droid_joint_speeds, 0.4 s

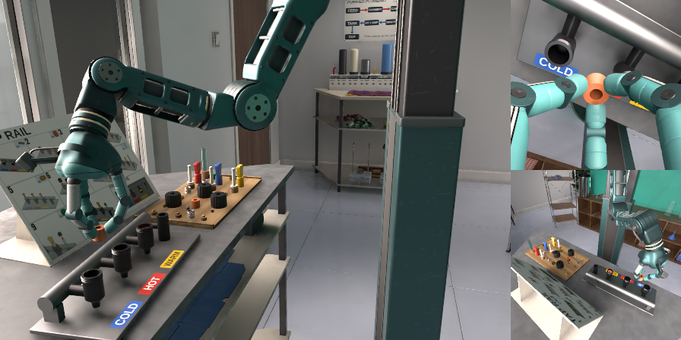R joints -35 23 88 29 -83 135, 432 310 144, 0 0 -100, -10 -99 0, 17, tips 0 -17 152, 14 8 152, -14 8 152. Torso joints 741. Base. Camera 43 930 439, 18 -94 -29, -98 -18 -3

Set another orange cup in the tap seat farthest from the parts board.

[-0.19, 0.15, -0.35, -0.09, 0.26, 0.09, 0.99, 0.000, 0.000, 0.000, 0.000, 0.000, 0.000, 0.000, 0.000, 0.000, 0.000, 0.000, 0.000, 0.000]
